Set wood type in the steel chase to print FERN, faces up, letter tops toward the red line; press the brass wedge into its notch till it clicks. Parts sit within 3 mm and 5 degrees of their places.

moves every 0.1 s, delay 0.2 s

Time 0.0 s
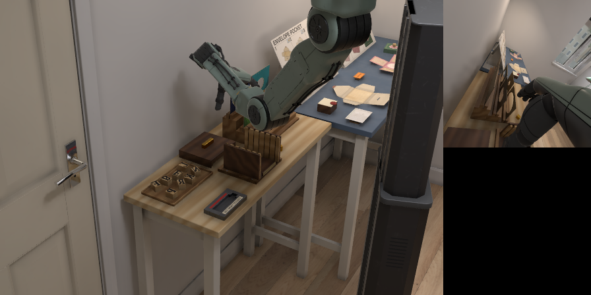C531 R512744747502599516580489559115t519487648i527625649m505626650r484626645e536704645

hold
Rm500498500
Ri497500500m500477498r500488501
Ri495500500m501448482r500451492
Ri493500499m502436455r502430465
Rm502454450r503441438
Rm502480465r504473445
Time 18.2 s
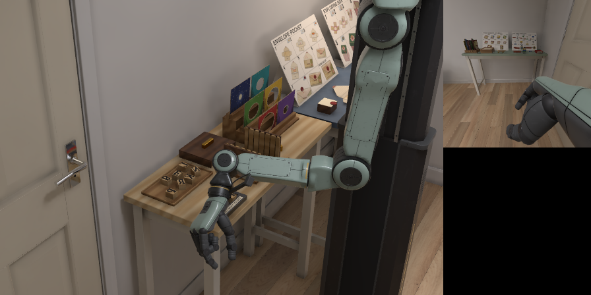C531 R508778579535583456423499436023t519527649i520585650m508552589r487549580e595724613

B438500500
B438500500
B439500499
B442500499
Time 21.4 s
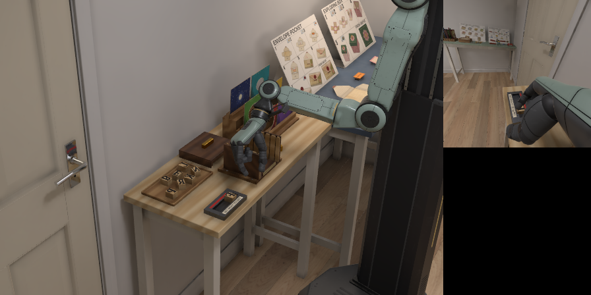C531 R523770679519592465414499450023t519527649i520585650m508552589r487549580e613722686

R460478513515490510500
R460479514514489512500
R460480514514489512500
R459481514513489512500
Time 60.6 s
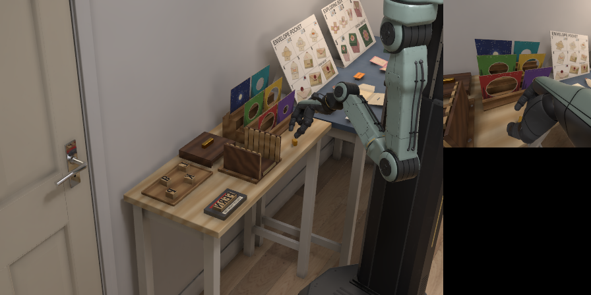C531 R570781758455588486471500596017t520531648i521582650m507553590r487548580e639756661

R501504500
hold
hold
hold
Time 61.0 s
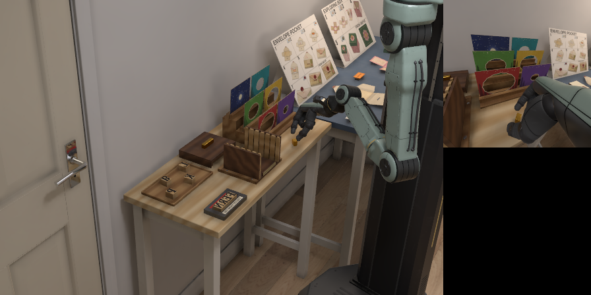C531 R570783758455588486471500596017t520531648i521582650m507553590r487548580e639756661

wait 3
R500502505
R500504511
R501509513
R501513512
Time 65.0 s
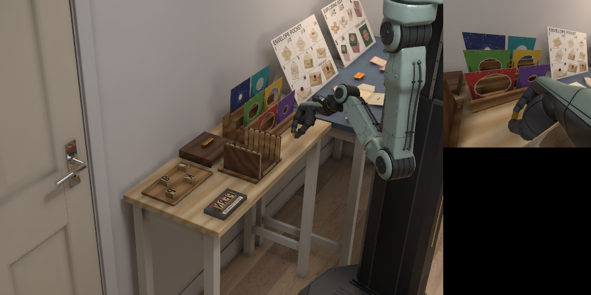C531 R570783764455588487472500596006t520537648i521572650m508553576r486551568e636757666

R482460492499497500500
R477459484499495499500
R474463477499493499500
R472471470499491500500
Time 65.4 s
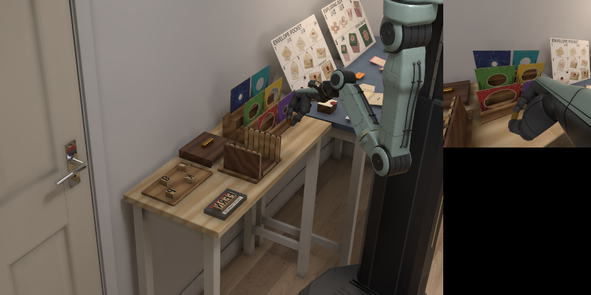C531 R563767761456588484467501594006t520537648i521572650m508554576r486552567e634757673

R471477465498490500500
R472483461497490500500
R472488459498490500500
R472493457498489499500
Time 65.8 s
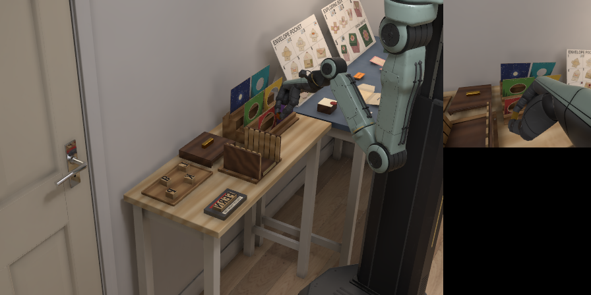C531 R550756745460588477455503589006t520537648i521572650m508554576r486552567e632758678

R472496456498489499500
R473500456498489500500
R473503456497489500500
R474506456497490499500
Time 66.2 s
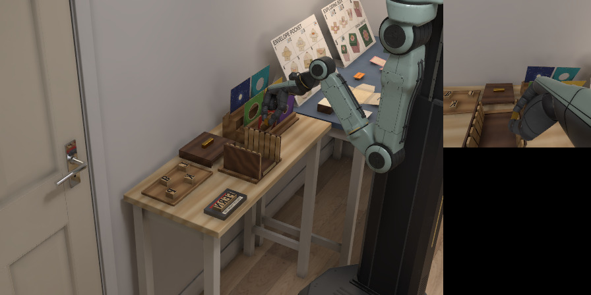C531 R539754725465589469442505581006t520537648i521572650m508554576r486552567e632758679

R475509455498490499500
R475512455498489500500
R476515456498490500500
R477518457498490499500
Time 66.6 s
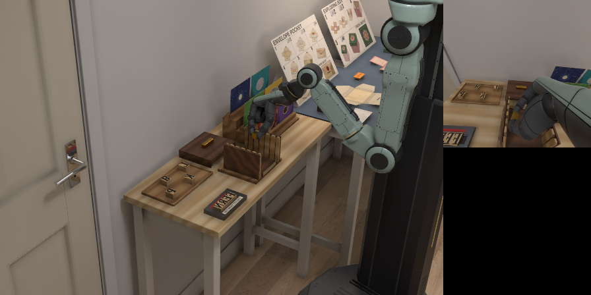C531 R528757705472588462430508571006t520537648i521572650m508554576r486552567e631758679

R477521459498490499500
R479526461498491500500
R481530463499492500500
R485533469499493500500
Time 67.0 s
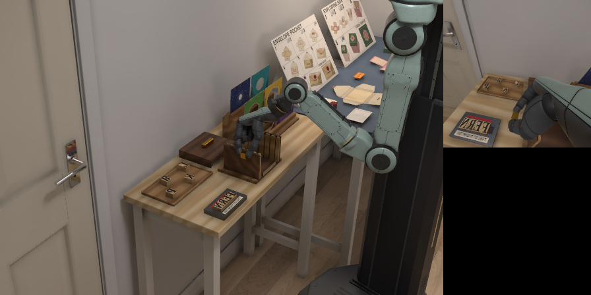C531 R519767686480588457421511560006t520537648i521572650m508554576r486552567e630758679

R488532477499495500500
R493528486499497500500
R497522493
R499515497
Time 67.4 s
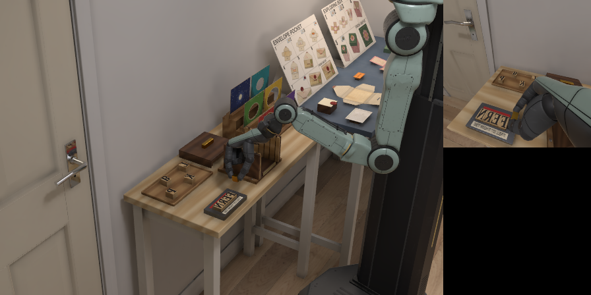C531 R513780675484588455416512553006t520537648i521572650m508554576r486552567e630758679

R500510499
hold
hold
hold
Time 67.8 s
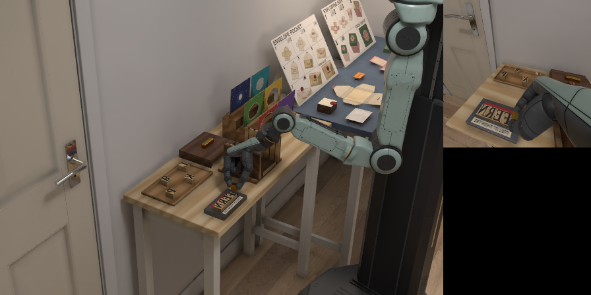C531 R513785674484588455416512553006t520537648i521572650m508554576r486552567e632758678

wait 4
R500505500
R499510499
R499510499
R499507499
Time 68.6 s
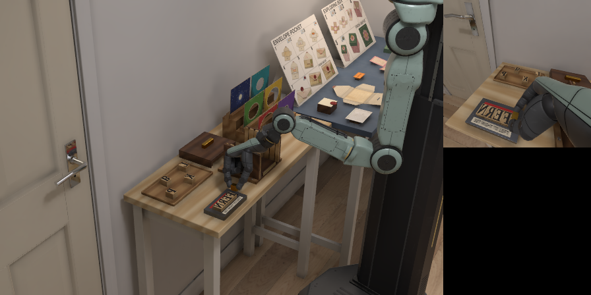C531 R513786674484588455416512553006t520537648i521572650m508554576r486552567e632758678

R500505499
R500505500
hold
R498501501
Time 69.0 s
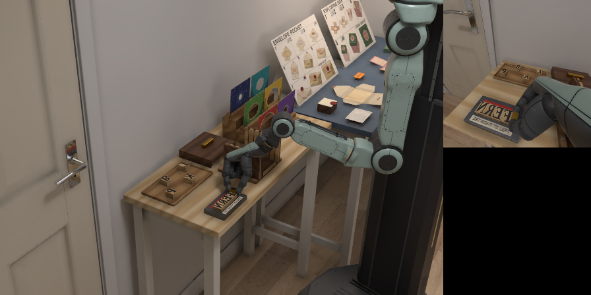C531 R513789674484588455416512553006t520537648i521572650m508554576r486552567e633758678

R498501501501500501500
R499501500502500503500
R500501499503501505500
R501501499504501506500
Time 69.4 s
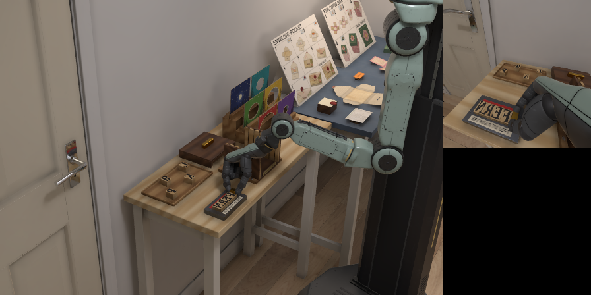C531 R512790674483588455416511553006t520537648i521572650m508554576r486552567e634758678

R502501498504500505500
R502501498502500504500
R501501499501500502500
hold
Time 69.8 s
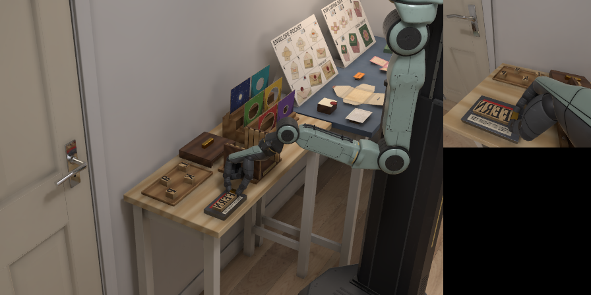C531 R513790674476589460416502554006t519537648i521572650m508554576r486552567e639757678

hold
Rt501503499i501497499
Rt500499500i500499500
Ri500501500
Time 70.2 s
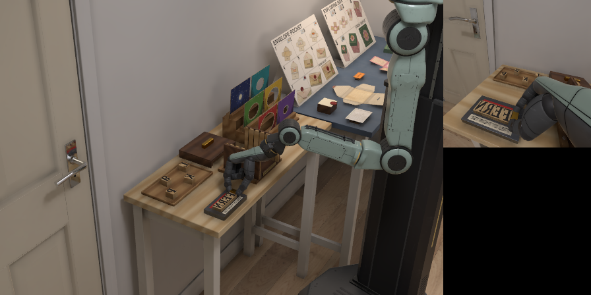C531 R513790674475588461416500554006t520537648i521572650m508554576r486552567e639757678

Rt500499500
Rt500498500
Ri500501499
Rt500496500i500503499
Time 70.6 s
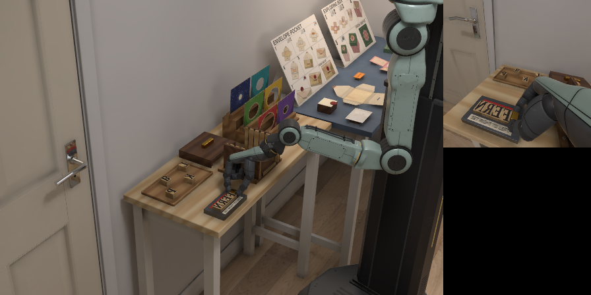C531 R513790674475588461416500554008t520537648i521574650m508554576r486552567e639757678

Rt500495501i499503500
hold
Rt500496501i500500501
R500498500t499497500i500499500
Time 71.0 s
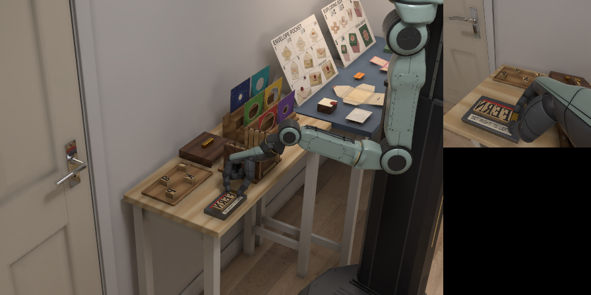C531 R513790674475588461416500554012t520534648i521577650m508554576r486552567e639757678

R500495500
R501489499501500500500t499500500i499501500m500500502r500499503
R503485496504499498500t500502500i500502500m500497505r500499506
R506486492507498495500t500503500i500502500m500499509r500499506
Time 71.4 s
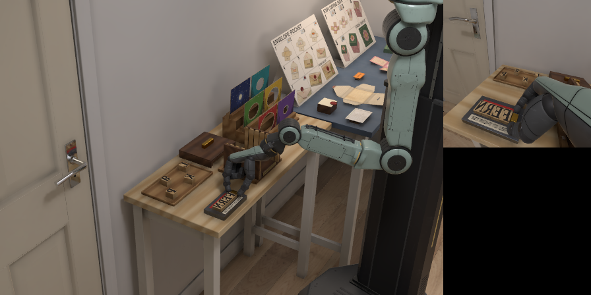C531 R513789674475589461416501554015t520531648i521576650m508554576r486552567e639757678

R508491490509498494500m500500505r500499506
R508496491509499494500m500500503r500498505
R506499494507499496500m500500503r500498505
R503500496503499498500
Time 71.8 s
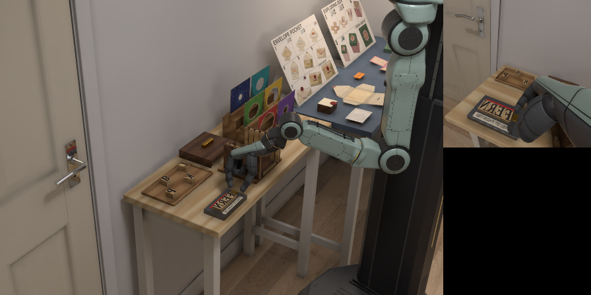C531 R516784671482594471415500552013t520533648i521579650m508552583r487550575e637758679

Rm500500503r500499502
Rm500500503
hold
Rm499501502
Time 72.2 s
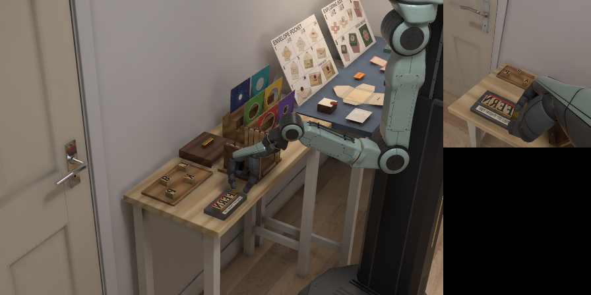C531 R518784670485596475414500552013t520533648i521579650m508552587r487548579e636758679

hold
hold
R500505500
R500510500
R500510500
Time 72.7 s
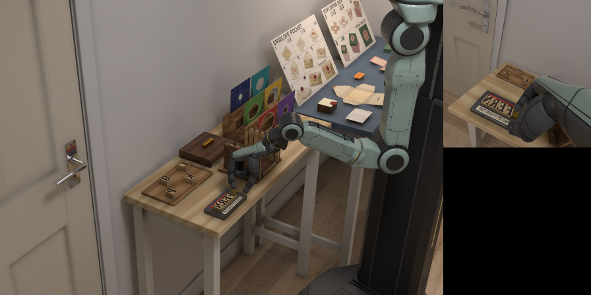C531 R518785670485596475414500551013t520534648i521579650m508552589r487548579e636758679

R500507500
R500506500
R501509499
R501511499
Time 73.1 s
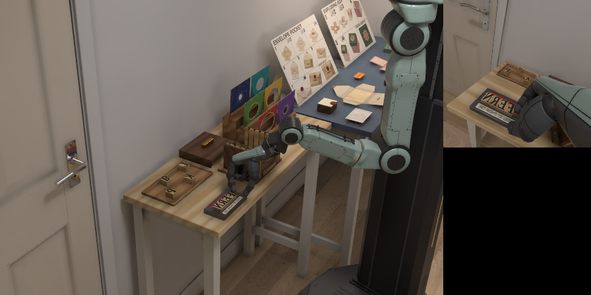C531 R517788670484595475414499552012t520534648i521577650m508552589r487548579e637757679

R501512500i499502501
R502512499i499503501
R502512499500500497500i498505501
hold
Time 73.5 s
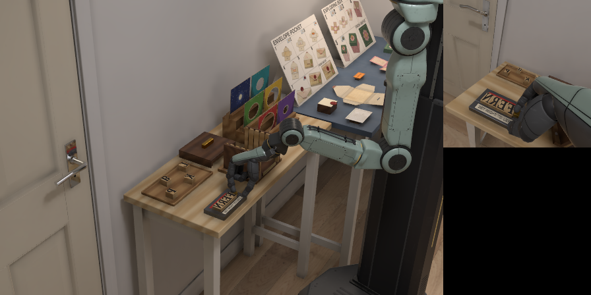C531 R517788670482595475414498552011t520533648i521576649m508552589r487548579e638757679

Ri498506502
R503511499i498507502
R503507499
R502502499i497507502
R501494499i497507501
